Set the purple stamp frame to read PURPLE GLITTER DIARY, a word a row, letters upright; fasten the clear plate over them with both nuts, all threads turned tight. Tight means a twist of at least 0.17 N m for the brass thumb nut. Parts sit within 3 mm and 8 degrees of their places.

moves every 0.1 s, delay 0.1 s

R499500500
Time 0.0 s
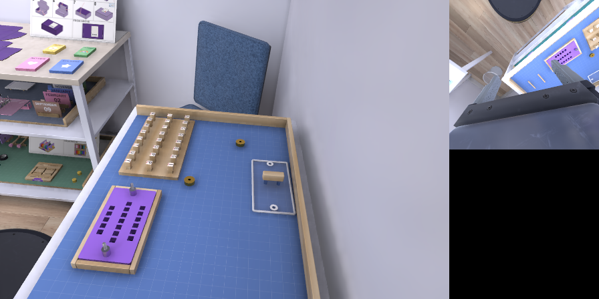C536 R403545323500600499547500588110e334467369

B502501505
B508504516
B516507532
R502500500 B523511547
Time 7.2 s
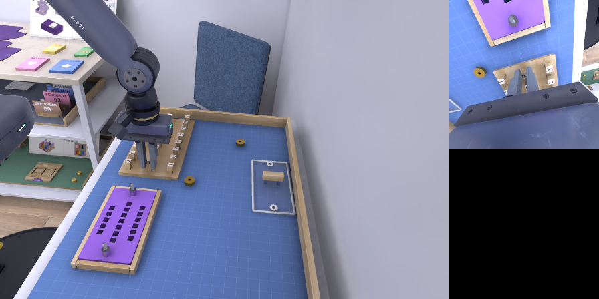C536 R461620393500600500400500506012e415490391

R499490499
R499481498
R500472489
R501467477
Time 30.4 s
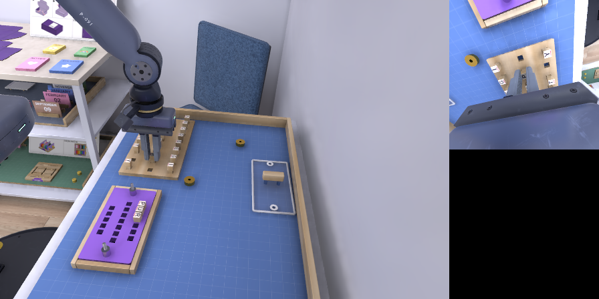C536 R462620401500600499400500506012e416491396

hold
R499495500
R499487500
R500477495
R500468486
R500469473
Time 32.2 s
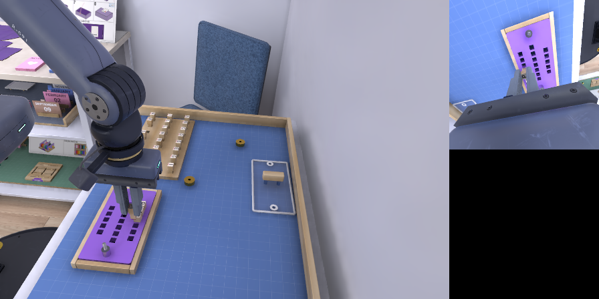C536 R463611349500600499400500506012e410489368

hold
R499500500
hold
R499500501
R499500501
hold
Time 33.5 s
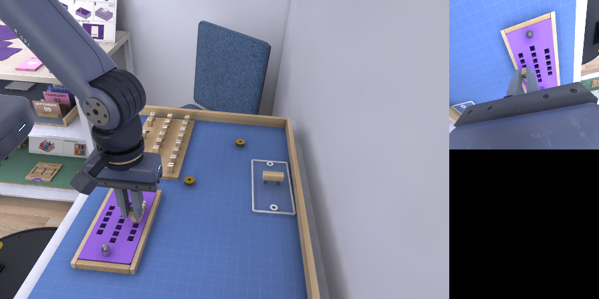C536 R463614349500600499400500506012e412491368

R500509499
R499509500
R499510500
R499509500
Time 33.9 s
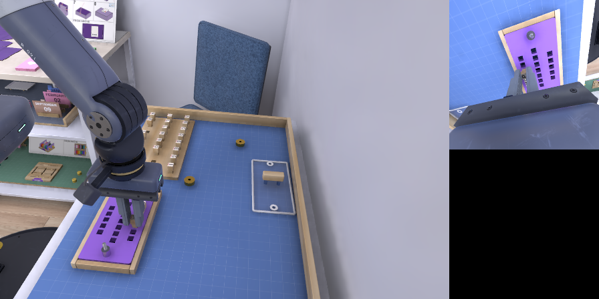C536 R463619349500600499400500506012e414493367

R499506500
R499503500
hold
hold
R499501500500500500510
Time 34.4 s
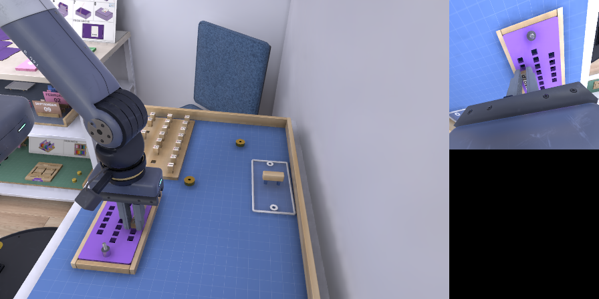C536 R463620349500600499400500506012e415494367

R499501500500500500509
hold
hold
R500494501
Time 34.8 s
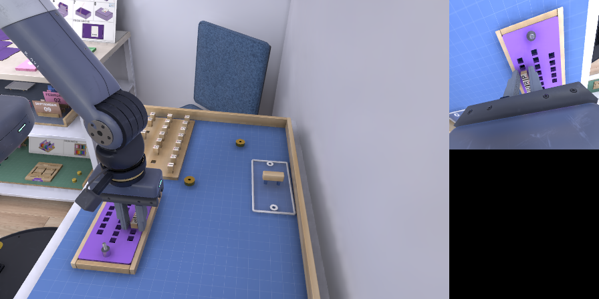C536 R463621349500600499400500506021e415494367

R500486502
R499481512
R498479528
R499483542
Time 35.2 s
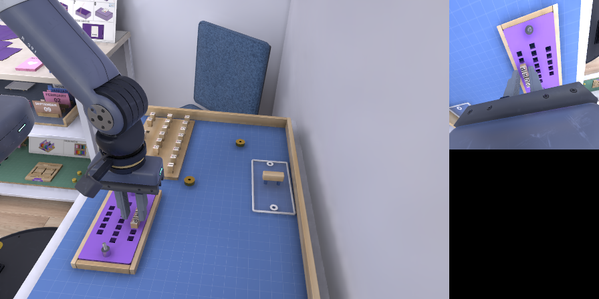C536 R463614355500600499400500506021e412489371

R499491549
R498498553
R499500554
R499500553
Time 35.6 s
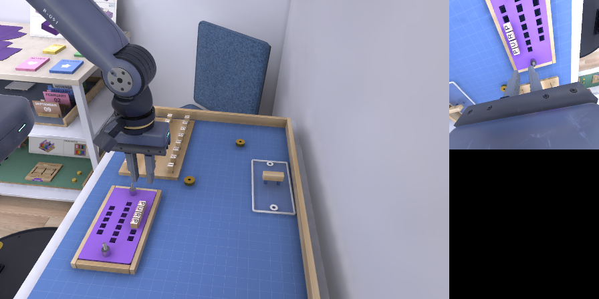C536 R463612378500600499400500506021e411487383

R499499552
R499499552
R499500552
R499500552
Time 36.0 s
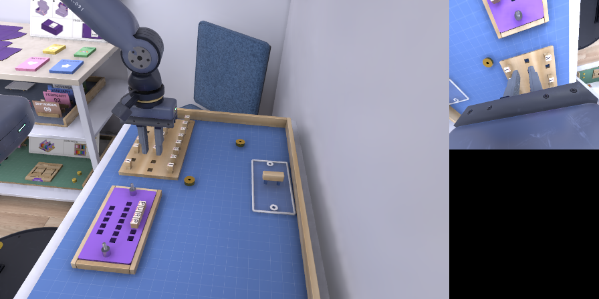C536 R464612401500600499400500506021e411487396

R499500552
R499500552
R499502549
R499504541
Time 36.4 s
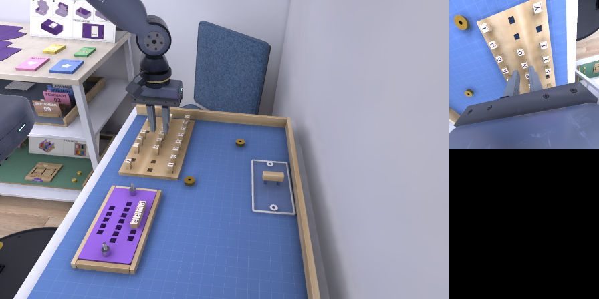C536 R464612424500600499400500506021e411489408

R499508528
R499507514
R500503505
hold
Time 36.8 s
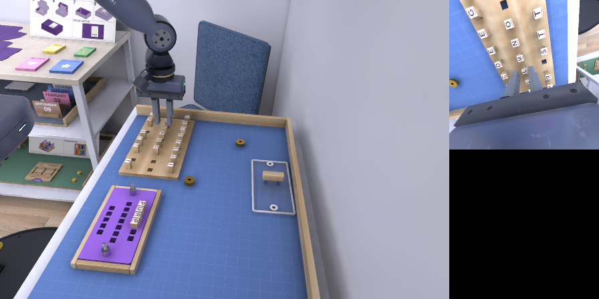C536 R464615432500600499400500506021e413492412

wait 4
R499499499
R499498499
hold
hold
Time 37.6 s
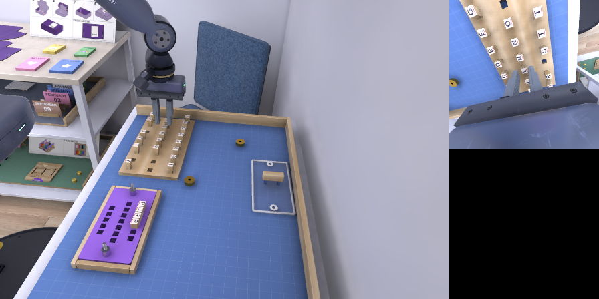C536 R464615432500600500400500506021e412491412

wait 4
R500506499
R500512499
R500513499
R499510499
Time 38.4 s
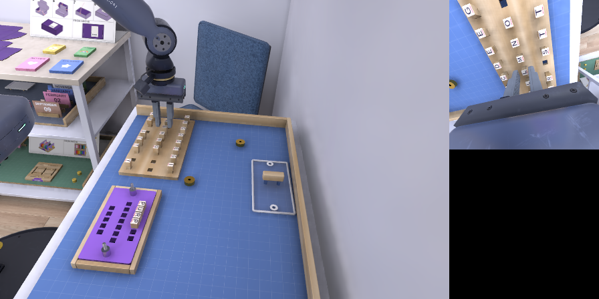C536 R464618432500600500400500506021e415494413

R499506499
hold
hold
R499499499500500500479
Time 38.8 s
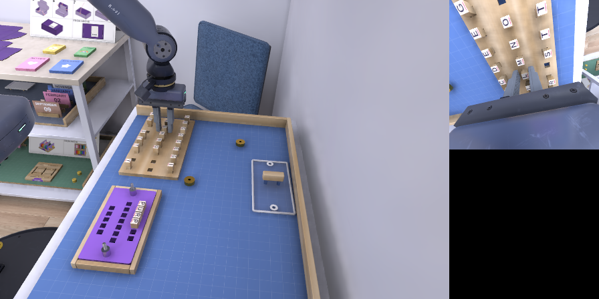C536 R464620432500600500400500506021e415495413

hold
hold
hold
R499498500
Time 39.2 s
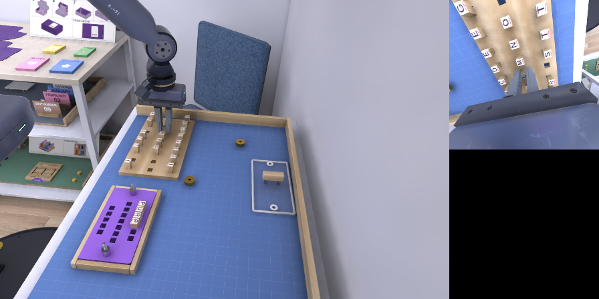C536 R464620432500600499400500506012e415495413

R499490500
R499481498
R499472490
R499467479
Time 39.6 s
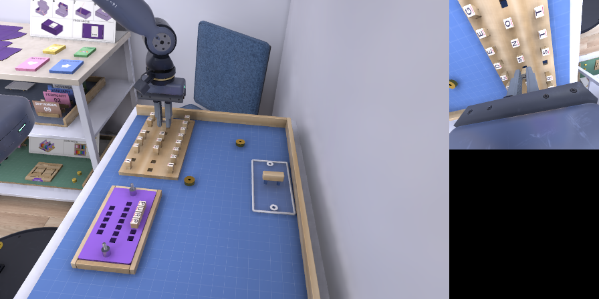C536 R464613430500600499400500506012e412490411

R500474464
R500487453
R499496448
R499498447
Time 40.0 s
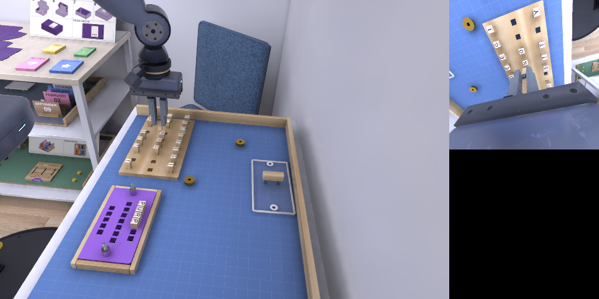C536 R464606412500600500400500506012e408485401

R499499447
R499499448
R499499447
R499500447
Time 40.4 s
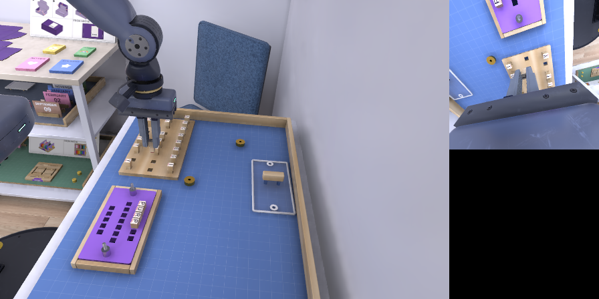C536 R463606389500600500400500506012e407484389

R499500447500500500500
R500499448
R500499448
R500500448
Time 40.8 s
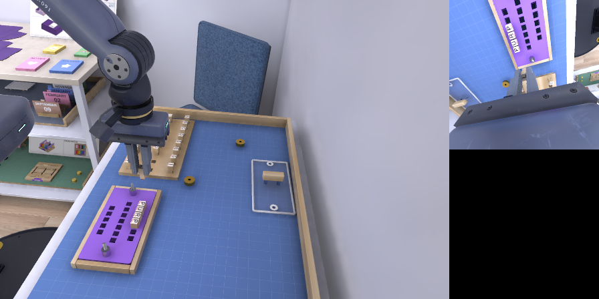C536 R463606366500600500400500506012e407485378

R499503449
R499507454
R499512468
R500513484
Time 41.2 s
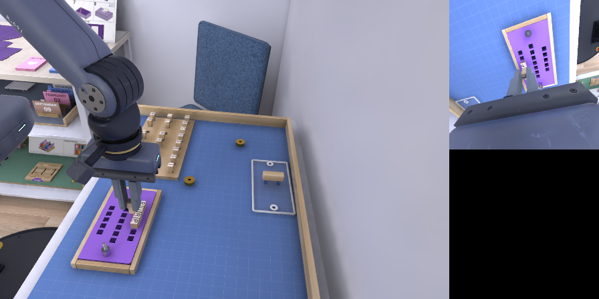C536 R463609347500600500400500506012e409488367

R500508494
hold
hold
hold
hold
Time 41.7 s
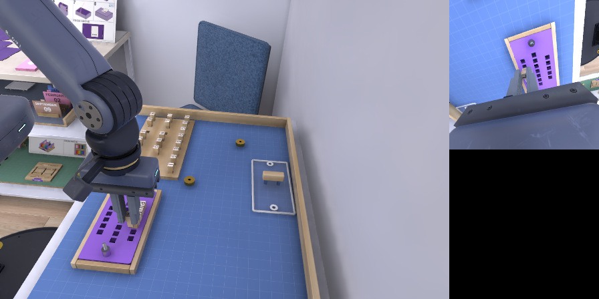C536 R463611345500600500400500506012e410490366

hold
hold
R499500501
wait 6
R500505500
R500511499
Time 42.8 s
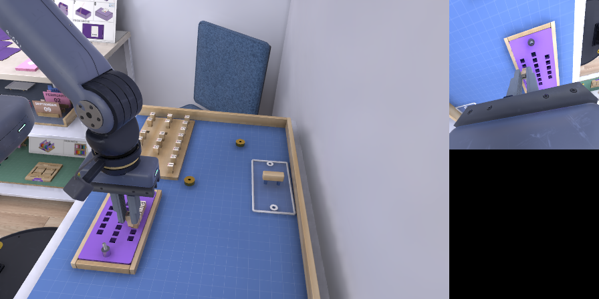C536 R463612345500600500400500506012e411490366

R500512499
R499509499
R499509500
R499510500
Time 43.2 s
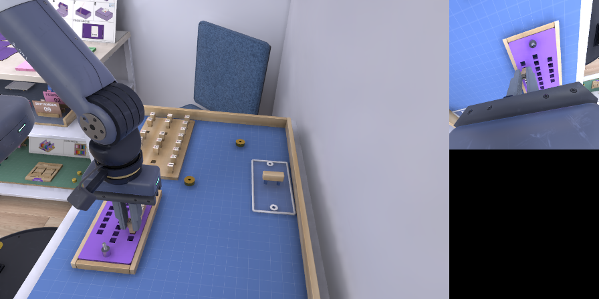C536 R463617345500600500400500506012e413493365

R499509500
R499506500
R499503500
hold
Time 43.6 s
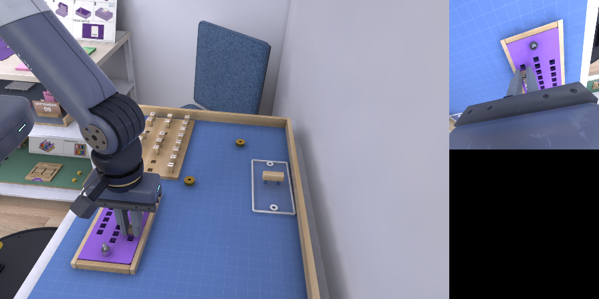C536 R463620345500600500400500506012e415495364

hold
R499500500500500500510
R499500500500500500509
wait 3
R500499500
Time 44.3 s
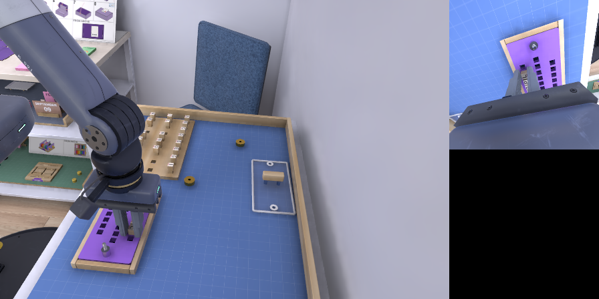C536 R463620345500600500400500506021e415495364

R500494501
R500485503
R502480514
R505480531
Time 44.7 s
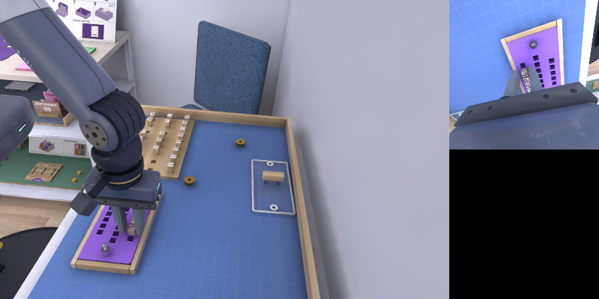C536 R463616346500600500400500506021e413492367

R507485546
R509492553
R509498555
R509500554
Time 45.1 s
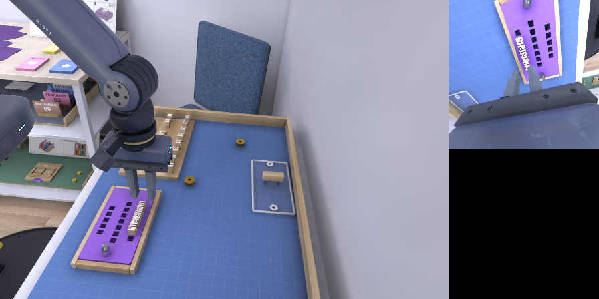C536 R467611366500600499400500506021e413489379

R509500555
R509499555
R509500554
R509502553
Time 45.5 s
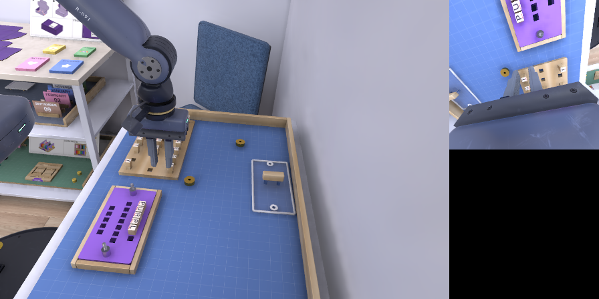C536 R472611390500600499400500506021e415490392

R507505544
R504508529
R503507516
hold
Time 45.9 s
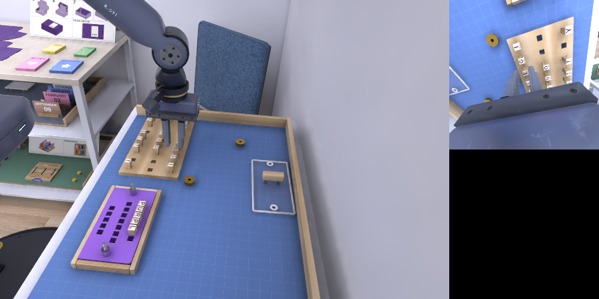C536 R475614407500600499400500506021e418494399

R499500500
hold
hold
hold
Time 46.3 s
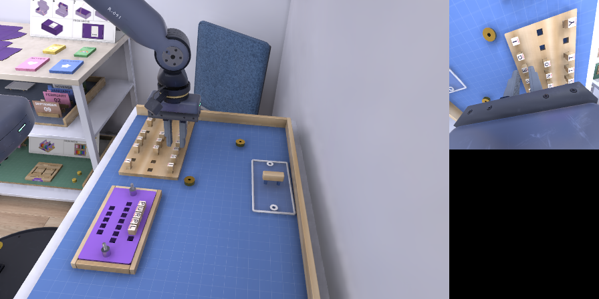C536 R475615408500600500400500506021e418494399

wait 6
R499505498
R498511498
R498513498
R499510499
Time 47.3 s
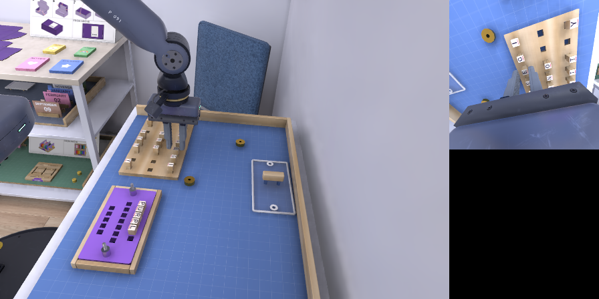C536 R475618408500600500400500506021e420496399

R499506499
hold
hold
R499499500500500499479
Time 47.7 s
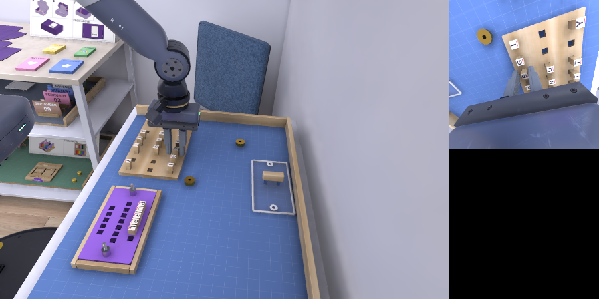C536 R475620407500600500400500506021e421497399

hold
hold
R499499499
R499497499
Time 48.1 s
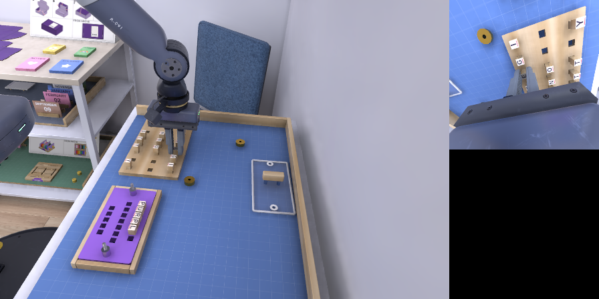C536 R475620407501600500400501506012e421497399

R499490499
R499481498
R497471489
R495466477
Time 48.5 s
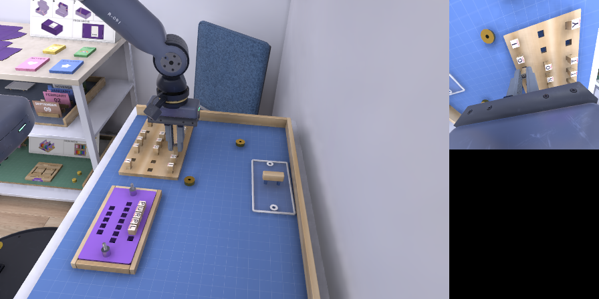C536 R475615407501600500400501506012e417492398

R493475462
R491488451
R490496446
R490498446
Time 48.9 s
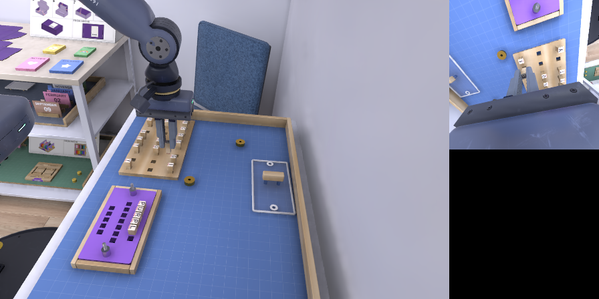C536 R472606389501600500400501506012e411487388

R490499446
R490499446
R490500446
R490500446
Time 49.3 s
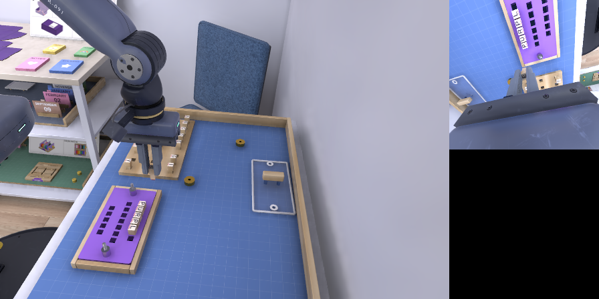C536 R467606366501600500400501506012e409486376

R491503448
R491506453
R494511467
R496513482
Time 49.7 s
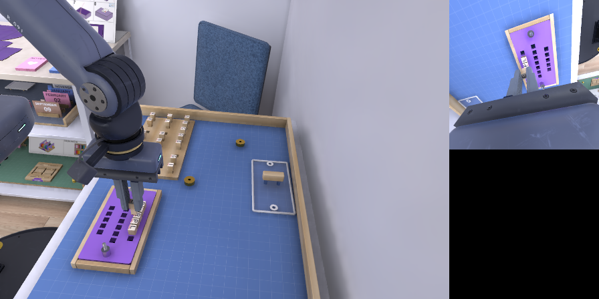C536 R463608345500600500400500506012e409489366

R498509493
R499503498
hold
hold
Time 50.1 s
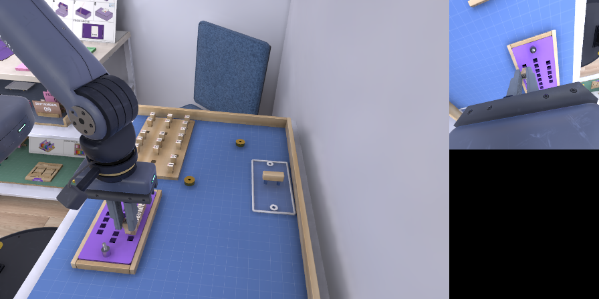C536 R463611342500600499400500506012e410490364

hold
hold
R500499501
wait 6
R499506499
R499511499
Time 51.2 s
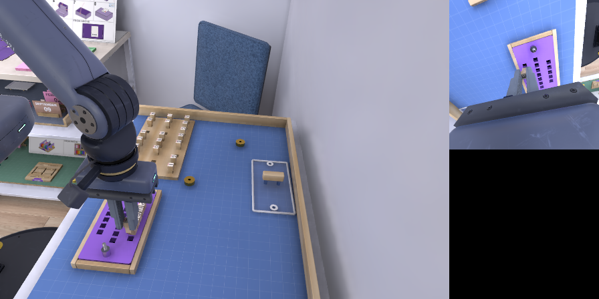C536 R463611342500600499400501506012e410491364

R499512499
R499510500
R499510500
R499510500
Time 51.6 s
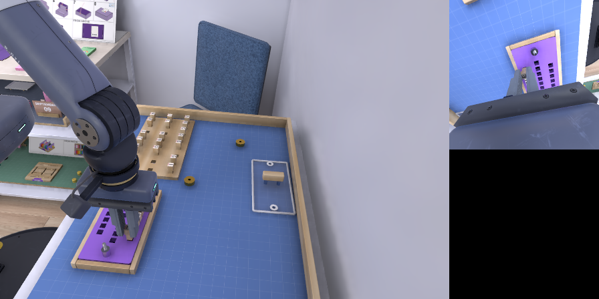C536 R463617341500600500400500506012e413493363

R499509500
R499506500
hold
R499500500
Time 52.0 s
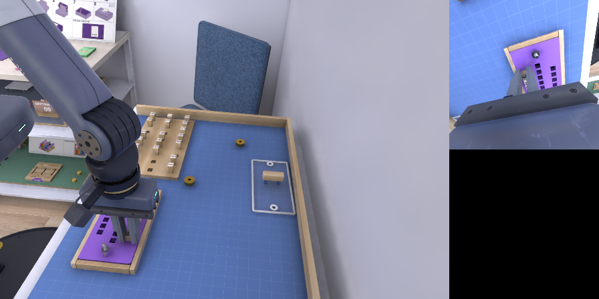C536 R463620341500600500400500506012e414495362

hold
hold
R499500500500500500510
R499500500500500500509
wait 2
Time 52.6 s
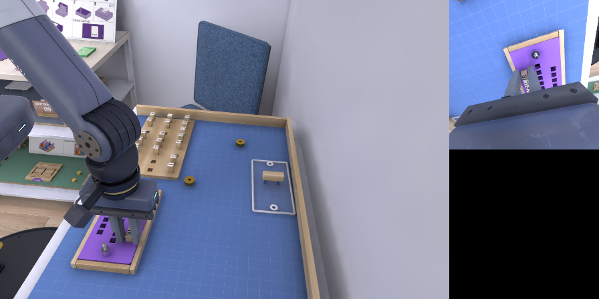C536 R463620341500600500400500506021e414495362

R500495501
R500486502
R502480512
R504479528
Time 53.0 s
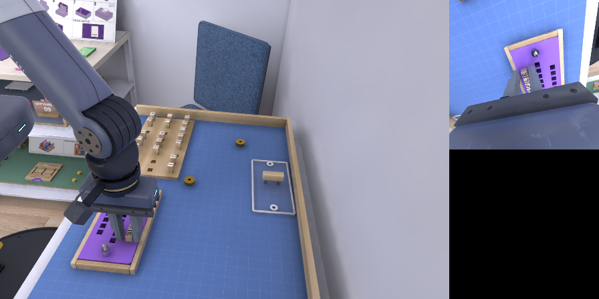C536 R463617342500600499400501506021e412492365

R507484542
R508492549
R509498552
R509500553
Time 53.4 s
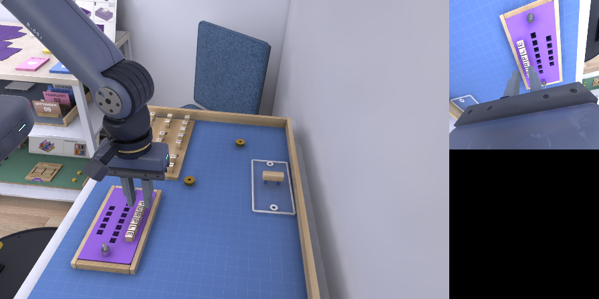C536 R467611361500600499400500506021e412489376

R509500552
R509500552
R509501551
R509502549
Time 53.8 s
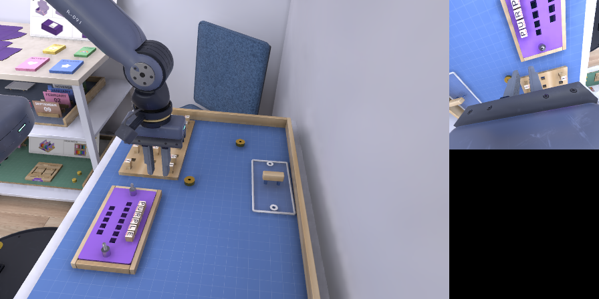C536 R471612384500600499400500506021e415490388

R507504540500500500500
R505507528
R502508514
hold
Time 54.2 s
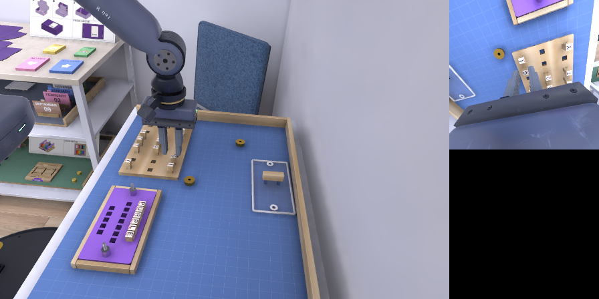C536 R474614399500600499400500506021e418493395

R499500500
hold
hold
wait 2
R499499498
